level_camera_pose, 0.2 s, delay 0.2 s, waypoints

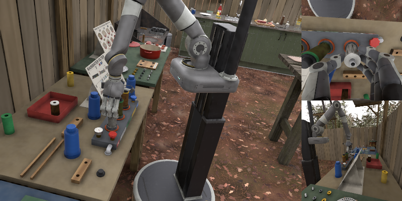R -117 669 1057, -1 100 -3, -19 -3 -98, 41, tips 0 -32 176, 30 26 178, 0 32 179, -30 26 178. Base. Camera 813, 6 48 87, 99 -12 0
R471667514499600497481497402041t500500500i500500500m500500500r500500500 B500500500

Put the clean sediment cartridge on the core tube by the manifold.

R471667514499600497481497402045t500497500i500502500m500503500r500503500
